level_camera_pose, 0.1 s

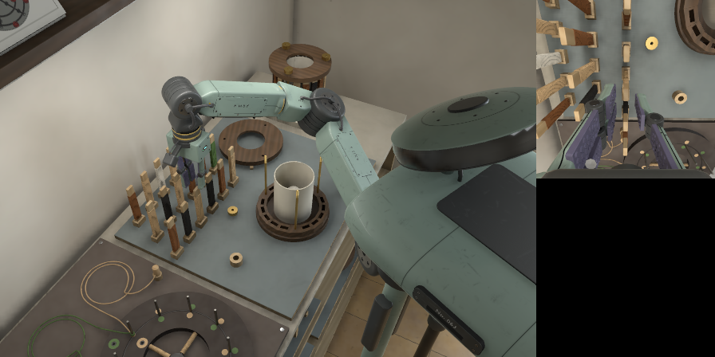R -182 868 837, 0 100 0, 89 0 -46, 24. Base. Camera 1916, 0 72 70, 100 0 0
R455717459500600500589500454024 B500500500

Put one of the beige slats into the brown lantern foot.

R455719459500600500589500454024
